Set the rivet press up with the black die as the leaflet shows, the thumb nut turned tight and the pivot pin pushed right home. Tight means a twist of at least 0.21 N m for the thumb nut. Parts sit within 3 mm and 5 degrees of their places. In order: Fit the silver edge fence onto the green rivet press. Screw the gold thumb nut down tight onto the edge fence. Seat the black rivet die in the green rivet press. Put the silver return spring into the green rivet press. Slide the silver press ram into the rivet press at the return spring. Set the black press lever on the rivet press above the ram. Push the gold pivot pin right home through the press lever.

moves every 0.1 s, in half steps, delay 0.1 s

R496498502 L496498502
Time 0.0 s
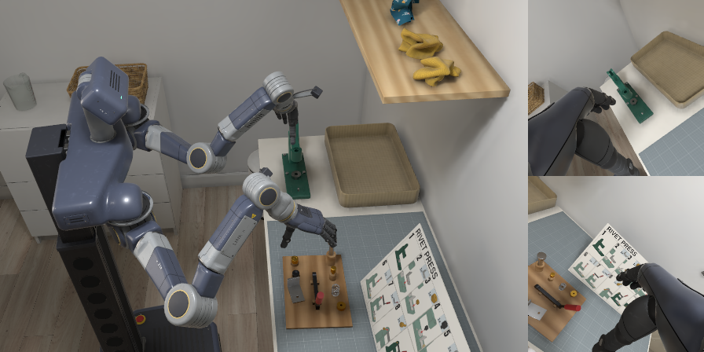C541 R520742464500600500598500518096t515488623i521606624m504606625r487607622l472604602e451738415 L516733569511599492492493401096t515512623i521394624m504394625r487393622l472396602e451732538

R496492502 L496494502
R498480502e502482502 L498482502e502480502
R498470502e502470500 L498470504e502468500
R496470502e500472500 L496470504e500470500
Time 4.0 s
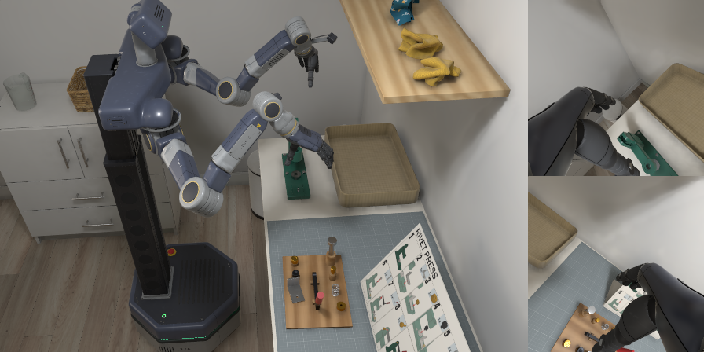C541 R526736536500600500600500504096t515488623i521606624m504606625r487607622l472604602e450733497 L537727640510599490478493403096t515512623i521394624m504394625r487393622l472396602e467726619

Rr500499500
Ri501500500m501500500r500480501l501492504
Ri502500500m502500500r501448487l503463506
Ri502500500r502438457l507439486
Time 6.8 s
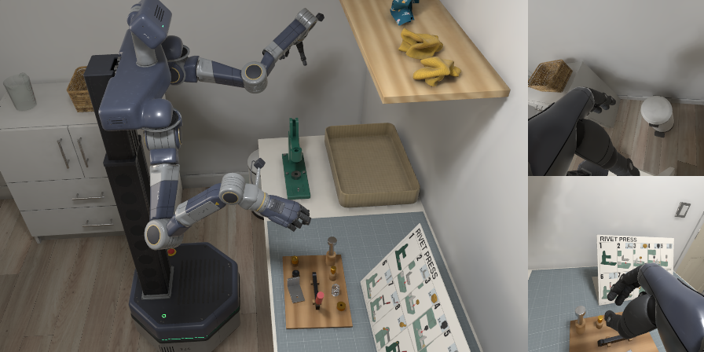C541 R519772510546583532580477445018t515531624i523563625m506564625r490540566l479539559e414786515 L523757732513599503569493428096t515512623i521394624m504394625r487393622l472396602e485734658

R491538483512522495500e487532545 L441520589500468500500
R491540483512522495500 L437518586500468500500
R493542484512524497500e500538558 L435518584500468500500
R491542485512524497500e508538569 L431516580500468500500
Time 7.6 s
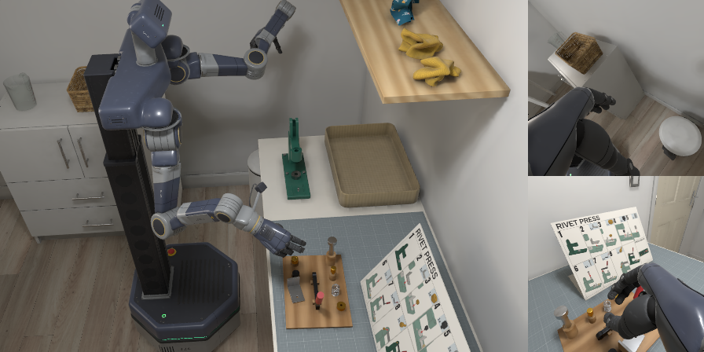C541 R516791503562574528554487417019t515530624i523564626m506564625r490540566l479539560e413801543 L493764768510599509595493470096t515512623i521394624m504394625r487393622l472396602e484736687

R479548487510524497500 L414508563500468500500
R477550489510524497500e503512576 L410506557502468500500
R473552490510524497500 L407506552500468500500
R470554492510522495500 L405506550500468500500
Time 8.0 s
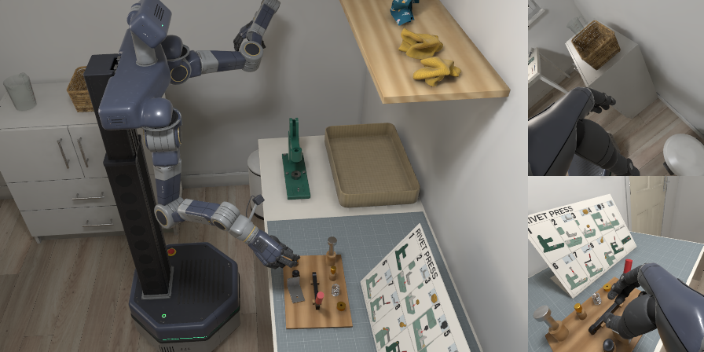C541 R511802500568570522538493408019t515530624i523564626m506564625r490540566l479539560e413804559 L473766781508599511600493495096t515512623i521394624m504394625r487393622l472396602e479735701

R469552490510522495500 L405504546500470500500
R472550494510518497500 L412500537500472500500e469492550
R478544497508516496500 L424498527502476500500
R486534497504512496500 L443498517502482500500
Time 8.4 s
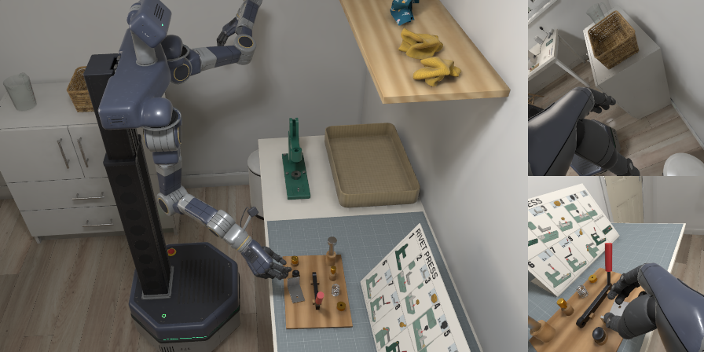C541 R506813499574566517524499403019t515530624i523564626m506564625r490540566l479539560e412803572 L454767790505599513598493516096t515512623i521394624m504394625r487393622l472396602e472734712

R492526498504508498500 L461498510500488500500
R496514498502504498500 L480498505500494500500
hold
R498502498
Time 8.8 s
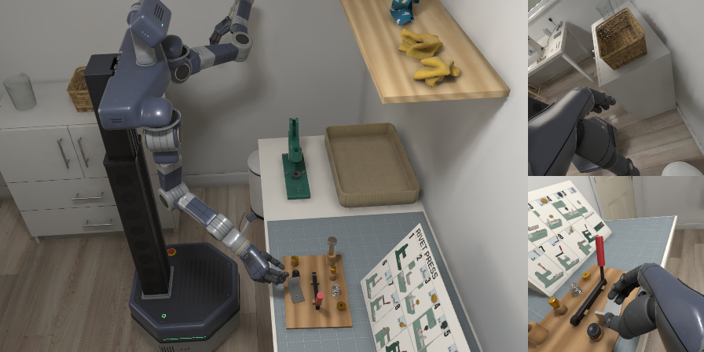C541 R505816499575564515520500402019t515530624i523564626m506564625r490540566l479539560e412803575 L449767792505599513597493522096t515512623i521394624m504394625r487393622l472396602e469734715

hold
hold
hold
R496498498 L496498496
R496498496 L496496496
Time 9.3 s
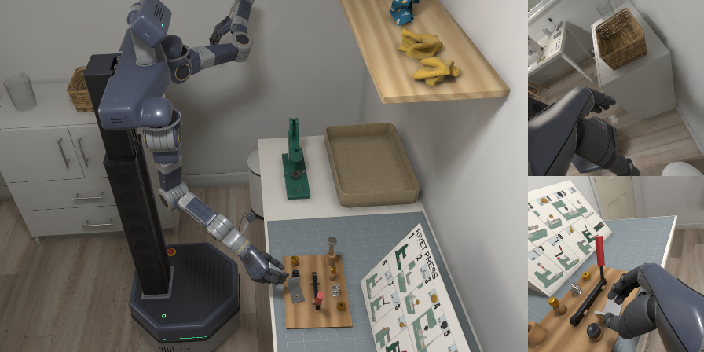C541 R505816499575564515520500402019t515530624i523564626m506564625r490540566l479539560e412803576 L449767792505599513597493521096t515512623i521394624m504394625r487393622l472396602e469734715

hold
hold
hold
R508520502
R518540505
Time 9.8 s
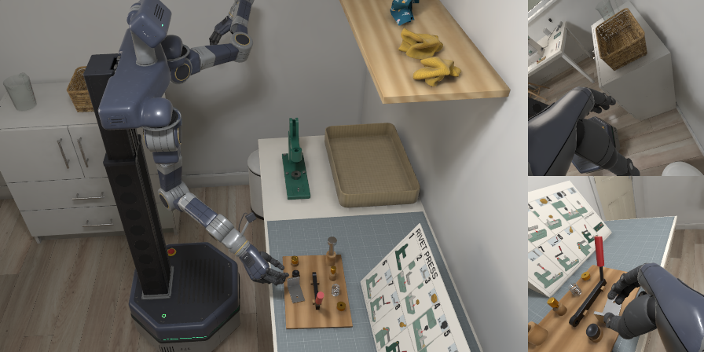C541 R505816498575564515520499402019t515530624i523564626m506564625r490540566l479539560e412803575 L449767792505599513597493521096t515512623i521394624m504394625r487393622l472396602e470734715

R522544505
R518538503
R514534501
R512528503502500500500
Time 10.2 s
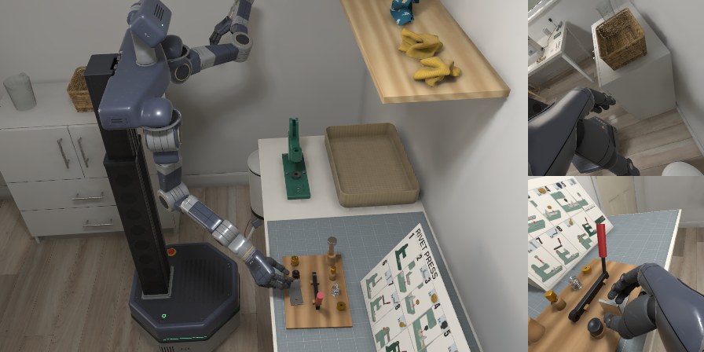C541 R510825499575564515520499402020t515530624i524564625m506565625r490540566l479539560e412803574 L449767792505599513597493521096t515512623i521394624m504394625r487393622l472396602e470734715

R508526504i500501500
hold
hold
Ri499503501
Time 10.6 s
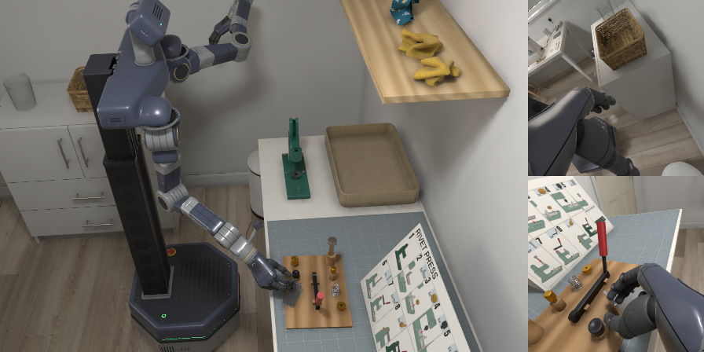C541 R510826499576563514520498402019t515530624i525562624m506565625r490540566l479539560e412803573 L449767792505599513597492521096t515512623i521394624m504394625r487393622l472396602e470734715

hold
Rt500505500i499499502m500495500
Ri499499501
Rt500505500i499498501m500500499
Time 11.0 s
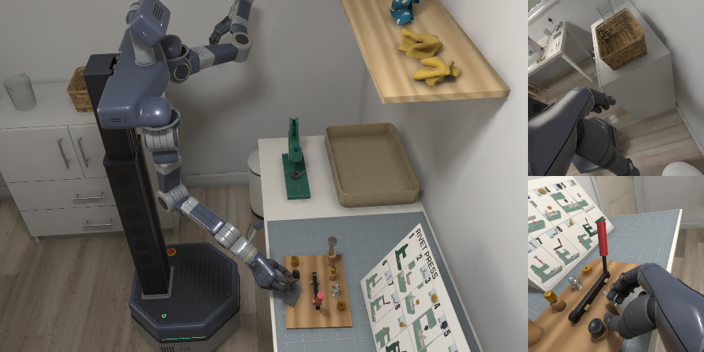C541 R511826499577563514519498402015t515532624i525560625m507564626r490540566l479539560e412803573 L449767792505599513597493521096t515512623i521394624m504394625r487393622l472396602e470734715

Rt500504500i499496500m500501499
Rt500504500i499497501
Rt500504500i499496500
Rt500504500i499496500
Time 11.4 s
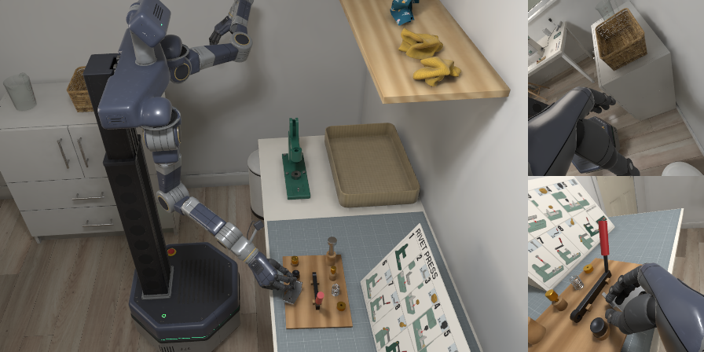C541 R511826500577563515520498402008t515537624i525556625m507564625r490540566l479539560e412803573 L449767792505599513597493521096t515512623i521394624m504394625r487393622l472396602e470734715

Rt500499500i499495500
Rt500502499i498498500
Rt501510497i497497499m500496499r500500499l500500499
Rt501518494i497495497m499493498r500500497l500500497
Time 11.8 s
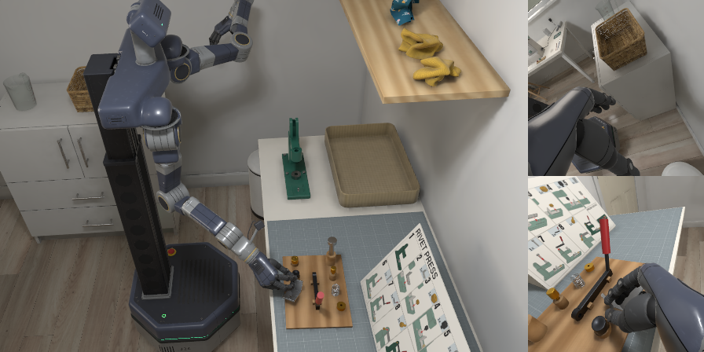C541 R512826500576563515521499402007t515536625i525553626m507564625r490540566l479539560e412803573 L449767792505599513597493521096t515512623i521394624m504394625r487393622l472396602e470734715

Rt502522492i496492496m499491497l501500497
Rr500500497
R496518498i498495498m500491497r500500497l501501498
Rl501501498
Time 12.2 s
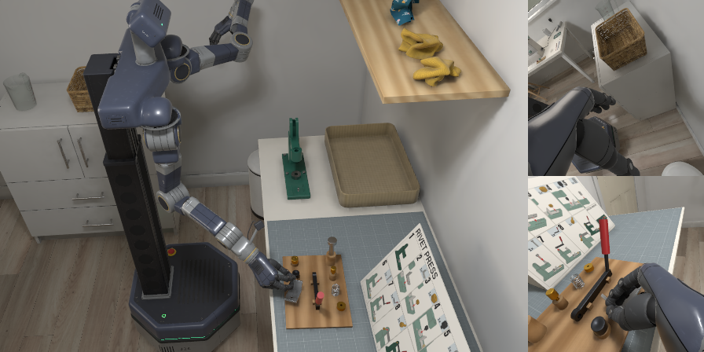C541 R511826500576563515520499402000t516542624i523551624m506562625r490540562l479539557e412803573 L449767792505599513597493521096t515512623i521394624m504394625r487393622l472396602e470734715

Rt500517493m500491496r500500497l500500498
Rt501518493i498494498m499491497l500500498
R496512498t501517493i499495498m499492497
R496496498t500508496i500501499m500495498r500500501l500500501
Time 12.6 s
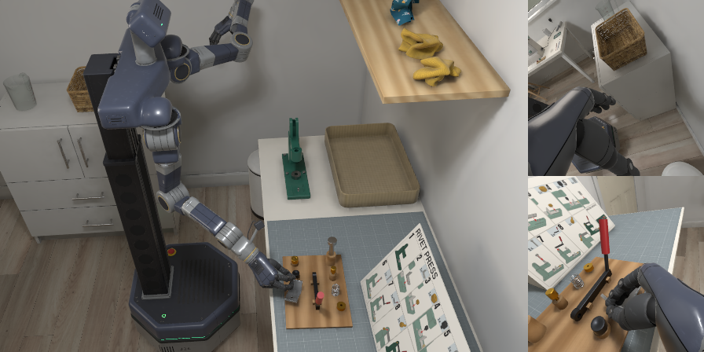C541 R511826500576563515520499402000t516542624i523550624m506563625r490540559l479540554e412803573 L449767792505599513597493521096t515512623i521394624m504394625r487393622l472396602e470734715

R498482498502502504500t499495500i500509501m500499500r500501504
R498474500502508506500t499486501i500511501m500502500r500499504l500499505
R496476502502516508500i500510501m500504501r500500502
R494482504499522510500r500500502l501499504
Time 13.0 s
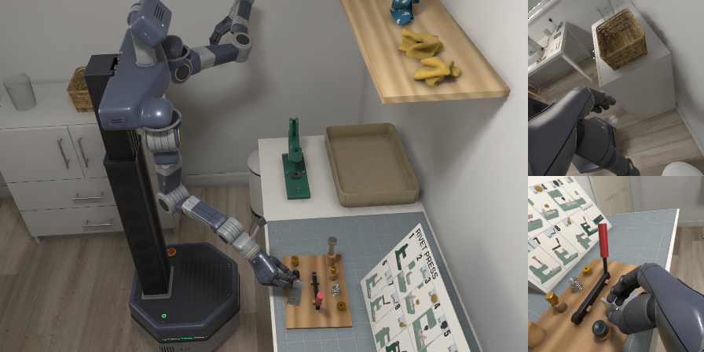C541 R511822500574567511514501401015t515532624i523561625m506564625r490539563l478539558e411803572 L449767792505599513597493521096t515512623i521394624m504394625r487393622l472396602e470734715

R494488502499526512500m500501500r500500502
R496492500501528512500
R496492498501528512500r500500502
R494492498499526510500r500501501
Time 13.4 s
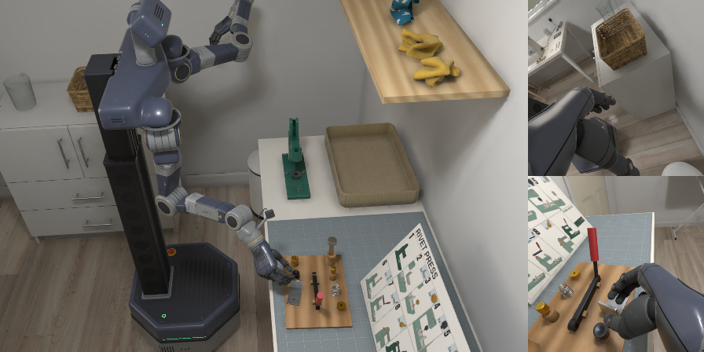C541 R510820500568573496493501400020t515529624i524564625m506565625r490539565l479539560e411804567 L449767792505599513597493521096t515512623i521394624m504394625r487393622l472396602e469734715

R496494500500522508500
R498496500500516506500
R498498498500510504500
hold
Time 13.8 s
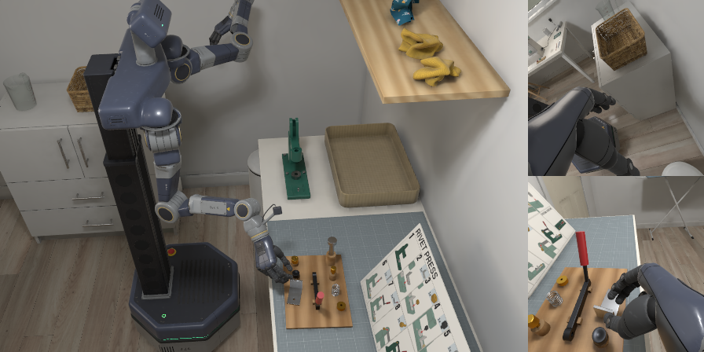C541 R510819500563576487480500402020t515529624i524564625m506565625r490540566l479539560e412804561 L449767792505599513597493521096t515512623i521394624m504394625r487393622l472396602e470734715

hold
hold
R502514496
R508528492
R510530493
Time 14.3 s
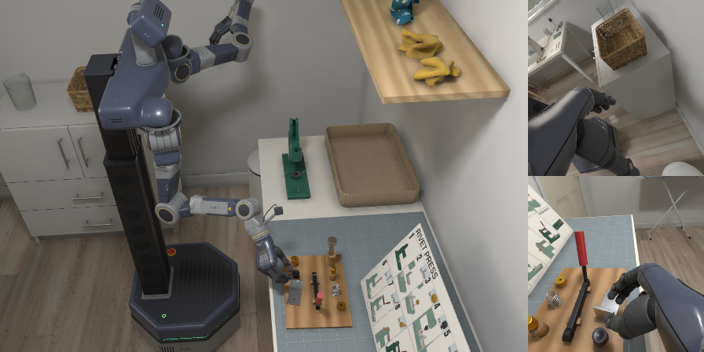C541 R510821500563577487480500402020t515529624i524564625m506565625r490540566l479539560e412804560 L449767792505599513597493521096t515512623i521394624m504394625r487393622l472396602e470734715

R508526494
R506524494
R506522496
hold
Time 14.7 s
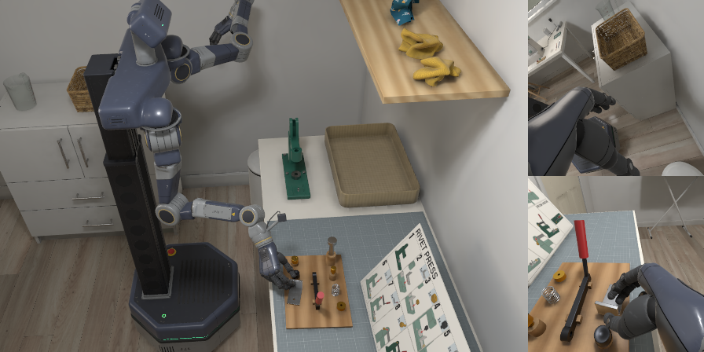C541 R513827498563577487480500402020t515529624i524564625m506565625r490540566l479539560e413804558 L449767792505599513597493521096t515512623i521394624m504394625r487393622l472396602e470734715

R500504500
hold
hold
Rt500503500i500497500m500496500
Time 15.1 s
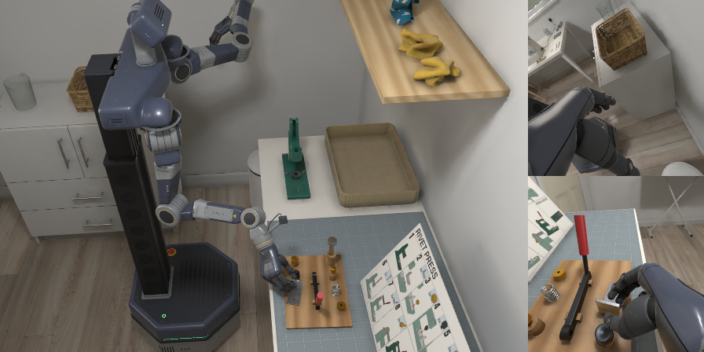C541 R513828499563576487480500402020t515529624i524564625m506565625r490540566l479539560e413804558 L449767792505599513597493521096t515512623i521394624m504394625r487393622l472396602e470734715

Rt500504500i500496500
Rt500504500i500496500m500495500
Rt500504500i500496500m500495500
Rt500504500i500496500m500495500
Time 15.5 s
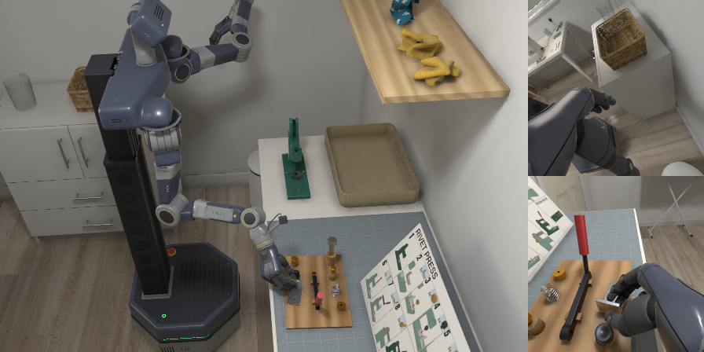C541 R513828499563577487480500402010t515534624i524559625m506559625r490540566l479539560e413804558 L449767792505599513597493521096t515512623i521394624m504394625r487393622l472396602e470734715

Ri500496500m500495500
Rt500504500i500495500m500495500
Rt500504500i500495500m500501500
Rt500501500i500499500m500499500
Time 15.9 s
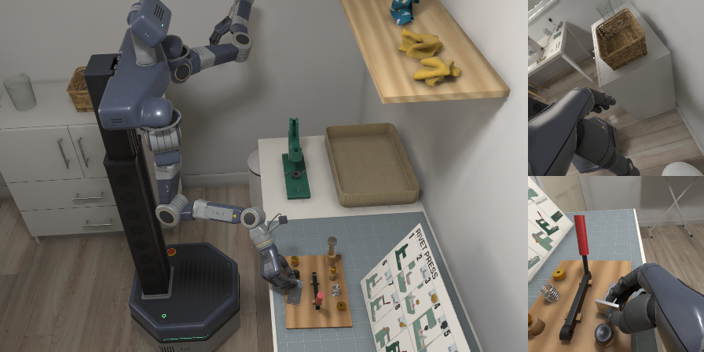C541 R513828498563577487480500402004t515537625i524555626m506555626r490540566l479539560e413804558 L449767792505599513597493521096t515512623i521394624m504394625r487393622l472396602e470734715

Rt501508497i499497498m500495497r500500499l500501499
Rt501515494i498493497m500492496r500500497l500500497
Rt502519492i498491496m499490495
Rm499491496r500500497l501500497
Rt502518493i498491496r500500497l501501497
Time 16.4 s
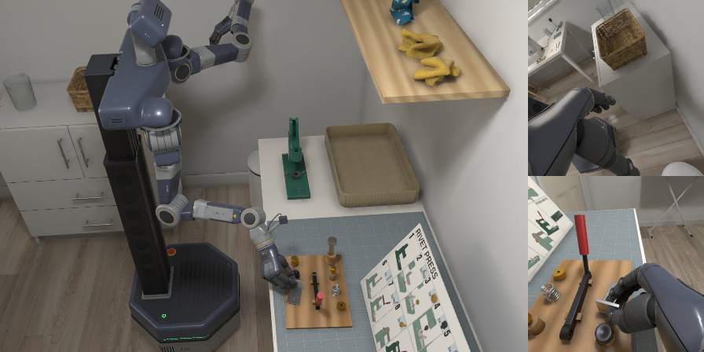C541 R513828499563577487480500402001t515538624i524554625m506554625r490540563l479539557e413804558 L449767792505599513597493521096t515512623i521394624m504394625r487393622l472396602e470734715

hold
Rr500500497l500500498
Rl500500498
R498496498r499501497l500500498
R498478498
